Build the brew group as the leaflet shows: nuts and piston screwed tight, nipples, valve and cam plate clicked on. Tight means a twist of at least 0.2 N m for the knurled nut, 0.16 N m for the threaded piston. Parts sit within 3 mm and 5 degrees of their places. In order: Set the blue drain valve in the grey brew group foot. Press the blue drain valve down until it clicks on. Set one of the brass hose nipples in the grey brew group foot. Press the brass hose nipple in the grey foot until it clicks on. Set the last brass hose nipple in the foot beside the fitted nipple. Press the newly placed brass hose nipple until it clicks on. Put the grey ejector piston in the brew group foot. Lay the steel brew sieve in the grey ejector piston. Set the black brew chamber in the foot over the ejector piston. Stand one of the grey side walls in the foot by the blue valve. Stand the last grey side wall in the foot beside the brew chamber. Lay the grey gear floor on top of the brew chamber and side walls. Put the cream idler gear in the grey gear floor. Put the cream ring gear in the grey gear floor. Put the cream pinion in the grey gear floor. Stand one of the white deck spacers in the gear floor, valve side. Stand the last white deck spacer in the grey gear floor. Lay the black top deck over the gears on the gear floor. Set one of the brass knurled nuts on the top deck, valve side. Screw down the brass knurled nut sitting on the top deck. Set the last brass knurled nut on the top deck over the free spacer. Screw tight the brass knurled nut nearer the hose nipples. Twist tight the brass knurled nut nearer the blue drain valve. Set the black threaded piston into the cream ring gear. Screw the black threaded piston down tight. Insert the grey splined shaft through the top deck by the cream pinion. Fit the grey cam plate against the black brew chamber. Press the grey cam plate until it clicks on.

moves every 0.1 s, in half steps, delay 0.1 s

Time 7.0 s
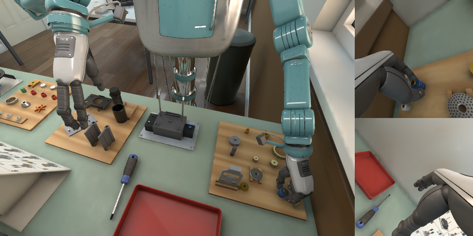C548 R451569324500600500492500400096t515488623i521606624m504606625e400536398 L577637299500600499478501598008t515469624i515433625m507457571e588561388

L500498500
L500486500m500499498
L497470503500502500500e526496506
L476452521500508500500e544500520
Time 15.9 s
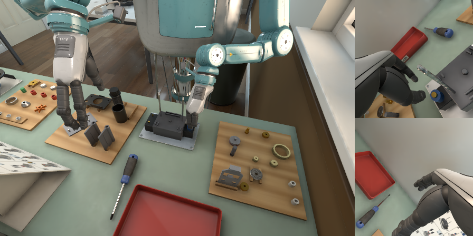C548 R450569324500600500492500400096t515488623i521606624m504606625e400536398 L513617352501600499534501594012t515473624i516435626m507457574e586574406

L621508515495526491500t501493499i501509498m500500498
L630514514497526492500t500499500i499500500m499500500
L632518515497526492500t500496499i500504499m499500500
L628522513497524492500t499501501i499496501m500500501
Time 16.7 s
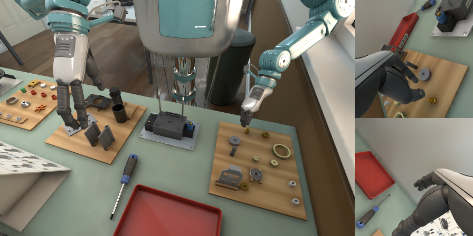C548 R451568324500600500492500400096t515488623i521606624m504606625e400536398 L564625358511599490565500576008t515470625i515437625m507457574e629550418

L516516502499504497500
hold
hold
L500500500
L500504500
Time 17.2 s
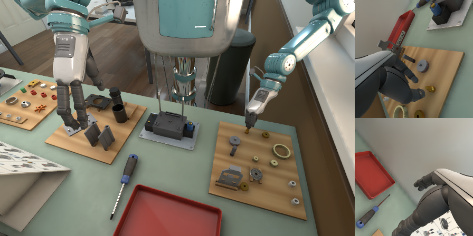C548 R451569324500600500492500400096t515488623i521606624m504606625e400536398 L568627358512599489567500574008t515470625i515437625m507457574e631547419

L497518501
L497532501502502501500
L499538502
L500536500
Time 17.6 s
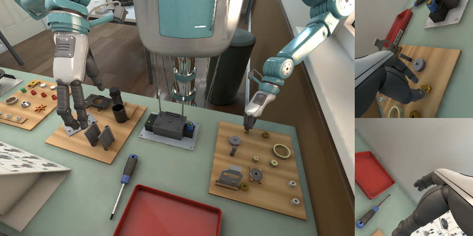C548 R451569324500600500492500400096t515488623i521606624m504606625e400536398 L568632358512599490568499573008t515470625i515437625m507457574e630549419

L500524500
hold
hold
Lt500495500i500503500
Lt500493500i500505500
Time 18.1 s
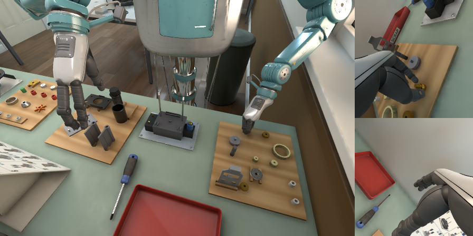C548 R451569324500600500492500400096t515488623i521606624m504606625e400536398 L568636358512599490568499573008t515470625i515437625m507457574e628551419

hold
Lt500494500i501506500
Lt500494500i501506500
Lt500497499i500503499
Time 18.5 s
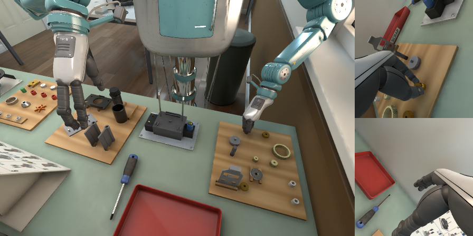C548 R451569324500600500492500400096t515488623i521606624m504606625e400536398 L568636358512599490568499573000t515464625i516441626m507457574e628551419

Lt501494497i501505497m500500497
hold
Lt501491498i501508498m500500497
Lm500500497
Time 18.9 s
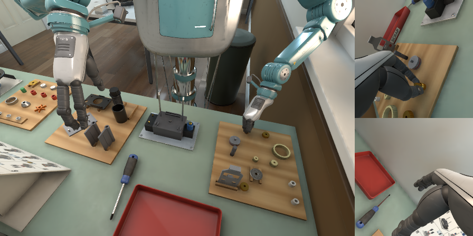C548 R451569324500600500492500400096t515488623i521606624m504606625e400536398 L568636358512599490568499573000t515463624i516442625m507457572e628551419

hold
Lm500500497
hold
L500498500m500500497
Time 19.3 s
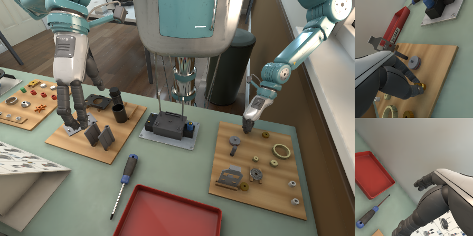C548 R451569324500600500492500400096t515488623i521606624m504606625e400536398 L568636358512599490568499573000t515463625i516442626m507456569e628551419

L500488500
L496472498
L479448494
L454430490
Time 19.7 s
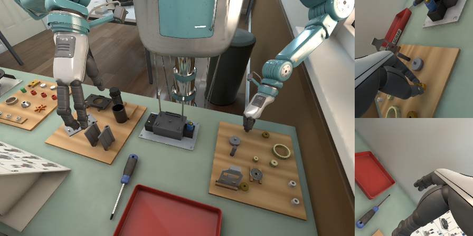C548 R451569324500600500492500400096t515488623i521606624m504606625e400536398 L567632358512599490568499573000t515463625i516442626m507456566e629550418

L432422487
L415420487
L405424489
L401428494
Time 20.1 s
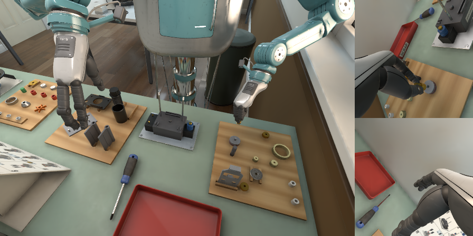C548 R451569324500600500492500400096t515488623i521606624m504606625e400536398 L552615355512599490568499573000t515463625i516442626m507456566e626551413

L399432498
L398434502e426530442
L396436507
L396438512
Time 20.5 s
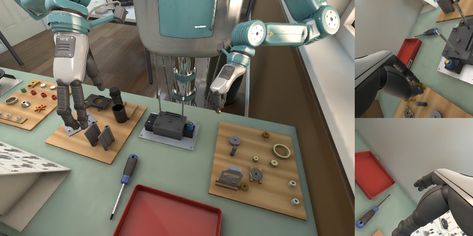C548 R451569324500600500492500400096t515488623i521606624m504606625e400536398 L530601355512599490568499573000t515463625i516442626m507456566e613558402

L393444519
L393448524
L391454529499500502500
L391460535
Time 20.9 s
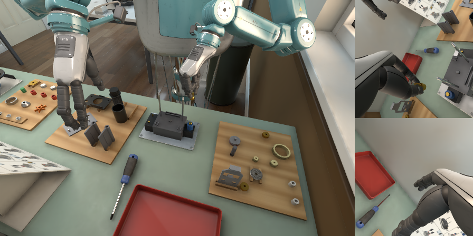C548 R451569324500600500492500400096t515488623i521606624m504606625e400536398 L507589360512599490568500573000t515463625i516442626m507456566e591563391

L391472540e385500481
L393490545e390498494
L403518547e409504513
L419546545e431512526
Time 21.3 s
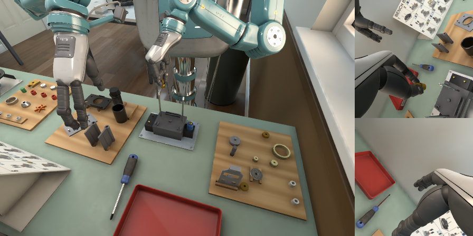C548 R451569324500600500492500400096t515488623i521606624m504606625e400537398 L484585368511599490568500573000t515463625i516442626m507456566e566564388

L447574535e466520531
L469592522e492524531
L487596510
L497588503
